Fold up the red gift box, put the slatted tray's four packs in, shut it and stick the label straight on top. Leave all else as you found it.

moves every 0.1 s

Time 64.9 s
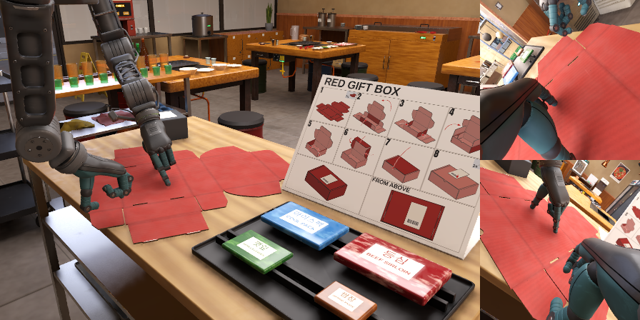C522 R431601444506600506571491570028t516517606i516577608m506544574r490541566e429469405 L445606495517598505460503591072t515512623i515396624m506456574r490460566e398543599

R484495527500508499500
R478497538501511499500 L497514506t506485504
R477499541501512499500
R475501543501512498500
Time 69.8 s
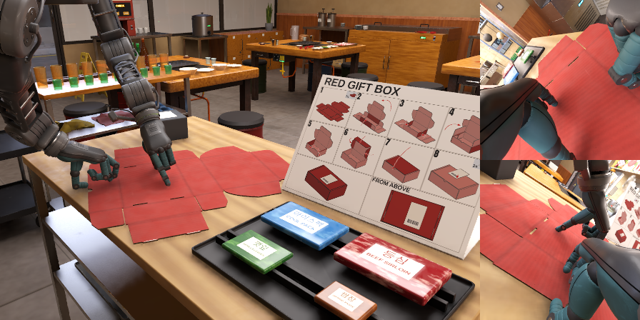C522 R410610487513599505593486533030t516516607i516577608m506544574r490541566e408506413 L445606495518598504460503591072t515513623i515397624m506456574r490460566e397543600

hold
Rt501501500
hold
Rt500502500 Li503512503
Rt500502499 Lt507486503
hold
Rt500503499
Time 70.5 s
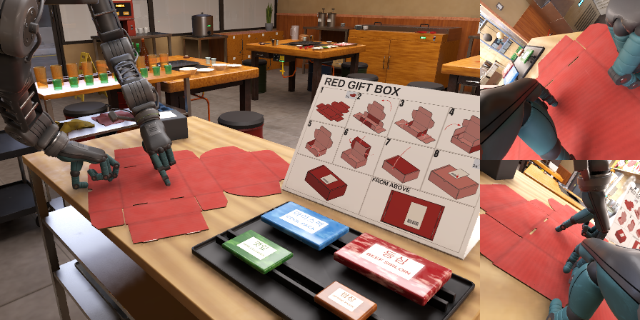C522 R410610487514599505593486533030t517516607i516577608m506544574r490541566e408506413 L445606495517598504460503591072t515513623i515397624m506456574r490460566e398543600

hold
R505502503
R507501503 Lt507485504
R508501503
hold
Rt499503499 Lt508485504
hold
Rt499504499
Lt508484504
Li504512503
Rt499504498
hold
Rt499505498
hold
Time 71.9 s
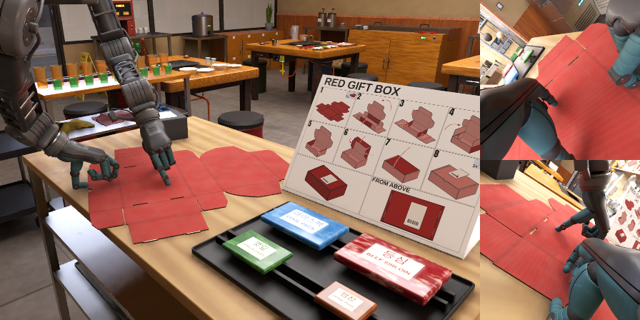C522 R410610487513599505593486533029t516516607i516577608m506544574r490541566e408506413 L445606495517598504459503591072t515513623i515397624m506456574r490460566e398543600

R507501503 Lt509484504
R505501503501500497500t498504498
R504501502
Rt499504498
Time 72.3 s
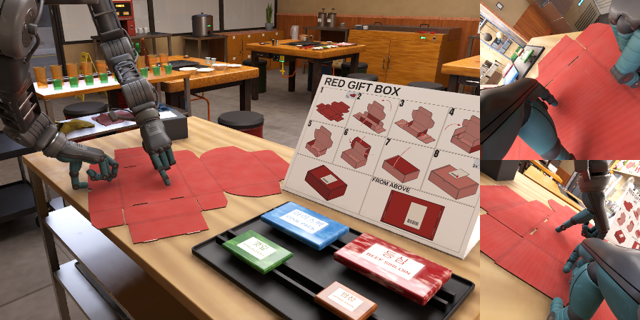C522 R409610487515599506593484533028t516518606i516577608m506544574r490541566e408506413 L445606495517598504459503591071t515513623i515396624m506456574r490460566e398543599

R505500502500500497500
R505499502501500495500
R505498502503500493500 Lt508485504
R506496502503500492500t499502499
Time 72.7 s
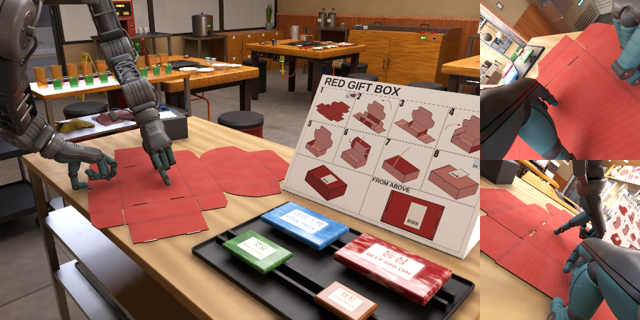C522 R409610487519598507592479533027t516518606i516577608m506544574r490541566e406507414 L445606495517598504459503591071t515513623i515396624m506456574r490460566e398543600

R505496502503500491500 Lt508486504
R505495502503500491500
R505495502503500491500t499503498
R506494502503500491500
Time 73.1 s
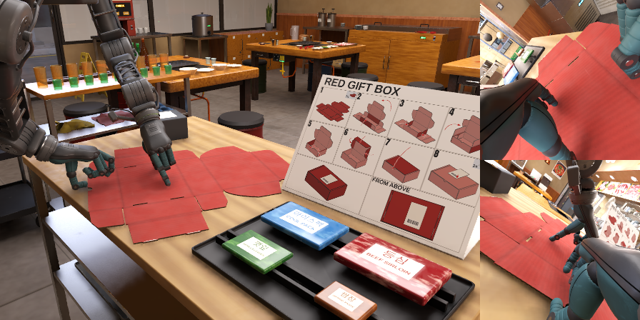C522 R409607487532594511589466532029t516517607i516577608m506544574r490541566e404508415 L445606495518598504459503591071t515512623i515396624m506456574r490460566e398543600

R506493502504500491500
R506491503504500491500
R507491503503500492500
R507493503502501494500
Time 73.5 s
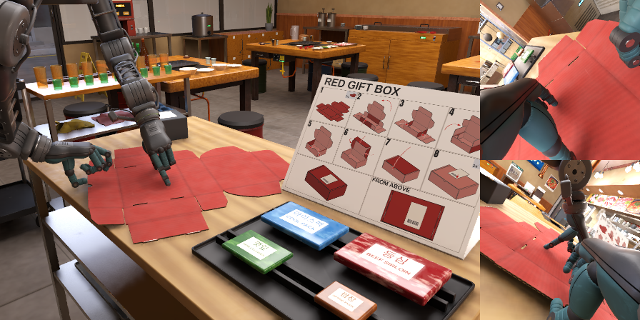C522 R409604487541590515585457531029t516517607i516577608m506544574r490541566e403509416 L445606495518598504459503591071t515512623i515396624m506456574r490460566e398543600

Lt508487503
Li503512503
Lt508487503
hold
Rt500503498
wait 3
Lt508486504
